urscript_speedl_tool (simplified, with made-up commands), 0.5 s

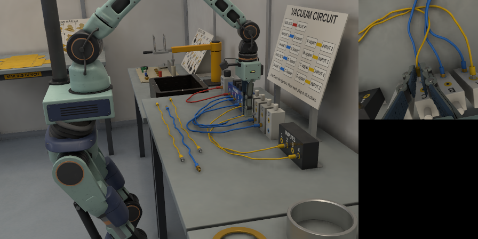R 216 476 1373, -1 100 0, -19 0 98, 10. Base. Camera 564, -2 34 94, 100 5 0

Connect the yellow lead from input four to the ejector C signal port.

speedl(in_tool([-0.019, -0.004, 0.011, 0.00, 0.00, 0.01]), a=5)
rq_move(255)
set_base([0.000, 0.000, 0.000])
